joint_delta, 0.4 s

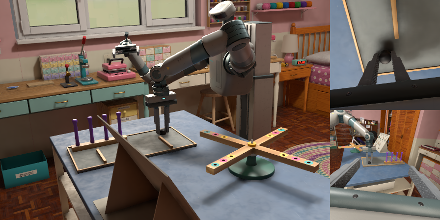R joints 52 29 -2 100 -71 85 -26, 617 -166 292, 13 99 -10, 99 -13 -5, 128. L joints -42 126 25 107 111 -62 -45, 546 439 26, 0 0 -100, 98 21 0, 31. Torso joints 518. Base. Camera 827 1809 548, -20 -93 -29, -97 22 -4

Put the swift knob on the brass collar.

R500500500501500500501500 L538487494486518463500469 B500500500
